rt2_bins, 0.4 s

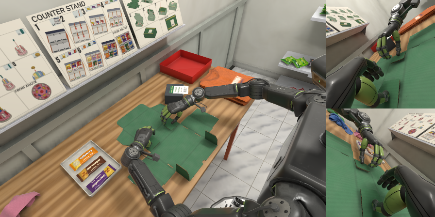R 609 -66 34, 23 44 -87, 40 77 50, 38, tips 15 21 124, 21 74 126, 4 74 126, -12 75 122, -28 77 109. L 611 76 34, 19 -46 -87, -36 79 -50, 37, tips 15 -22 124, 21 -74 125, 4 -74 125, -12 -75 122, -28 -77 109. Base. Camera 155 459 816, 49 -53 -70, -77 -64 -6

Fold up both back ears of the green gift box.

0 128 129 128 128 128 128 108 128 127 128 128 128 128 128 128 128 128 128 128 128 128 128 128 128 125 128 128 128 147 129 129 129 128 128 128 128 128 128 128 128 128 128 128 128 128 128 128
